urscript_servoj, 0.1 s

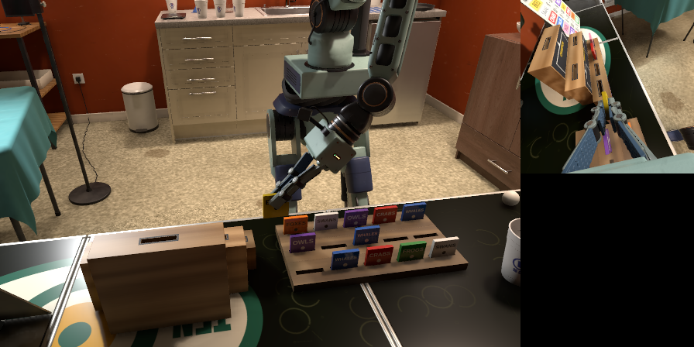R joints -9 51 -22 109 125 -32 136, 479 -261 149, -2 -68 -73, -100 3 0, 8. Torso joints 373. Base. Camera 1135 -416 596, -85 15 -50, 18 98 -2
servoj([-0.1588, 0.8880, -0.3854, 1.8950, 2.1880, -0.5642, 2.3728])
rq_move(241)
set_torso([0.373])
set_base([0.000, 0.000, 0.0000])

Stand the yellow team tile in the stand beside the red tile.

servoj([-0.0679, 0.9083, -0.4155, 1.8585, 2.1465, -0.5031, 2.3252])
rq_move(255)
